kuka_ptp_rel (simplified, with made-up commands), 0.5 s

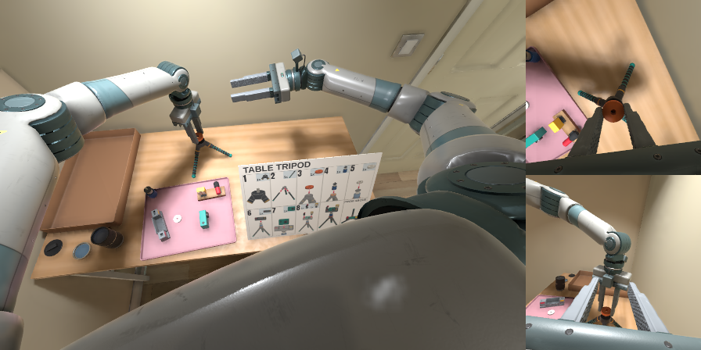R joints 46 54 -58 94 -33 39 -86, 660 -170 1163, 31 94 -14, 95 -31 0, 57. L joints 80 3 -105 55 90 -71 106, 713 -6 964, 0 0 -100, 80 -60 0, 40. Torso joints 903. Base. Camera 118 -29 1610, 44 -19 -87, -40 -92 0

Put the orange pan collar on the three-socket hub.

L: PTP_REL {A1 -1.27, A2 -0.61, A3 -0.06, A4 -1.60, A5 -0.57, A6 0.72, A7 -0.70}
L: GRIP(33.8)
